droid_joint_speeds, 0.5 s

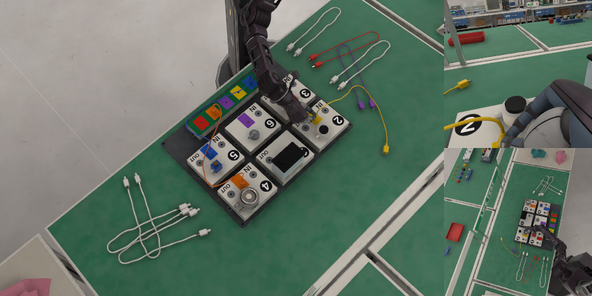R joints -41 12 91 78 87 -54 0, -13 -615 73, 72 -1 -70, 0 -100 1, 0, tips 14 31 104, 15 40 102, 5 37 54, -9 36 48, -19 35 44. Torso joints 736. Base. Camera -421 -1348 1486, 5 44 -90, 97 -22 -5

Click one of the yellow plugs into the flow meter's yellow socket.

[-0.02, -0.04, -0.01, 0.13, -0.05, 0.01, 0.12, 0.90, -0.002, -0.029, 0.008, -0.005, 0.039, 0.009, 0.000, 0.000, 0.013, 0.000, -0.004, 0.014, -0.001, -0.001, 0.005, 0.001, 0.000, 0.000, 0.000]
